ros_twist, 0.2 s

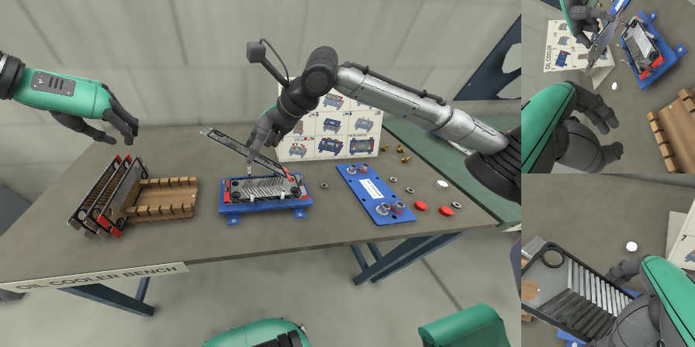R 479 -88 1036, -19 54 -82, 92 -19 -34, 81, tips 15 0 125, 24 96 126, 6 96 126, -10 42 56, -22 42 51. L 504 182 1091, 38 -2 -92, -2 100 -4, 16, tips 15 -31 125, 23 -62 125, 6 -62 126, -10 -40 66, -22 -39 60. Base. Head -14 37. Camera 140 -21 1297, 69 -19 -70, -24 -97 3

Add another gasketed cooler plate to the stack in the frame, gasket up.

right_twist: {linear: {x: -0.013, y: -0.084, z: -0.059}, angular: {x: -1.08, y: -0.56, z: 0.27}}
right_gripper: {position: 0.066}
right_thumb: {thumb_x: 0.000, thumb_y: 0.000, thumb_z: 0.000}
right_index: {index_x: 0.000, index_y: 0.000, index_z: 0.000}
right_middle: {middle_x: 0.000, middle_y: 0.000, middle_z: 0.000}
right_ring: {ring_x: 0.000, ring_y: 0.000, ring_z: 0.000}
right_little: {little_x: 0.000, little_y: 0.000, little_z: 0.000}
left_twist: {linear: {x: 0.123, y: 0.181, z: -0.153}, angular: {x: 0.01, y: 0.72, z: -0.27}}
left_gripper: {position: 0.015}
left_thumb: {thumb_x: 0.001, thumb_y: -0.005, thumb_z: 0.000}
left_index: {index_x: 0.000, index_y: 0.000, index_z: 0.000}
left_middle: {middle_x: 0.000, middle_y: 0.000, middle_z: 0.000}
left_ring: {ring_x: 0.000, ring_y: 0.000, ring_z: 0.000}
left_little: {little_x: 0.000, little_y: 0.000, little_z: 0.000}
cmd_vel: {linear: {x: 0.000, y: 0.000}, angular: {z: 0.00}}
head: {pan: 0.00, tilt: 0.00}
